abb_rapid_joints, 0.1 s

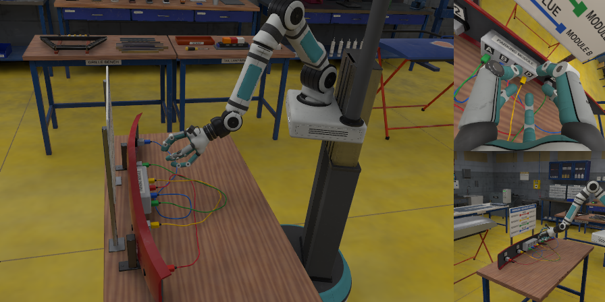R joints -43 36 119 34 -39 93, 593 376 186, 82 29 -50, 17 -95 -27, 50, tips 0 -33 147, 31 -10 147, 19 27 147, -19 26 146, -31 -10 146. Torso joints 786. Base. Camera 345 1569 910, 3 -87 -50, -99 -8 7
MoveAbsJ [-42.7,36.4,119.0,33.7,-38.5,92.7], vmax, fine, tool0;
g_MoveTo 50.0;
Set_thumb [0.0,-33.2,146.7];
Set_index [31.2,-9.8,146.8];
Set_middle [19.3,26.8,146.6];
Set_ring [-19.4,26.4,146.4];
Set_little [-31.0,-9.9,146.4];
Set_torso [786.2];
Set_base [0.0,0.0,0.0];

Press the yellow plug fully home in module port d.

Stop;
